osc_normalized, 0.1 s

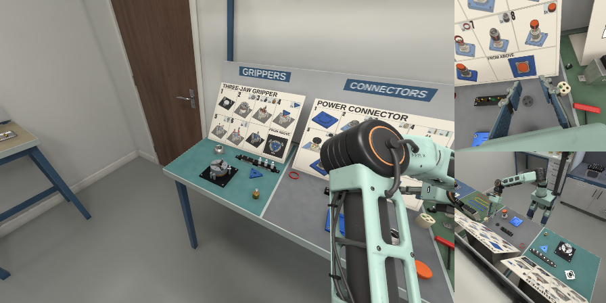R 669 -166 132, 69 8 -72, 13 -99 2, 46. Base. Camera -5 179 606, 70 41 -59, 51 -86 0

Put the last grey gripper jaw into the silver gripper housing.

[0.041, -0.145, 0.004, 0.000, 0.010, -0.045, 0.34, 0.000, 0.000, 0.000]
